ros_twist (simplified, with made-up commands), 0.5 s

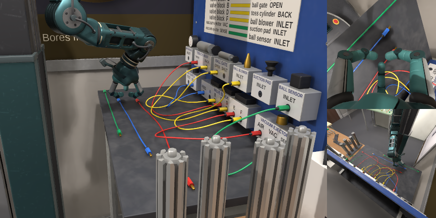R 196 176 52, 6 54 -84, 92 29 25, 21, tips 0 -19 137, 16 9 136, -16 10 137. Base. Camera 55 -895 375, 25 91 -34, 97 -26 1

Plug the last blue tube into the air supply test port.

twist: {linear: {x: -0.022, y: 0.053, z: -0.022}, angular: {x: 0.04, y: -0.05, z: 0.06}}
gripper: {position: 0.021}
thumb: {thumb_x: 0.000, thumb_y: 0.000, thumb_z: 0.000}
index: {index_x: 0.000, index_y: 0.000, index_z: 0.000}
middle: {middle_x: 0.000, middle_y: 0.000, middle_z: 0.000}
cmd_vel: {linear: {x: 0.000, y: 0.000}, angular: {z: 0.000}}
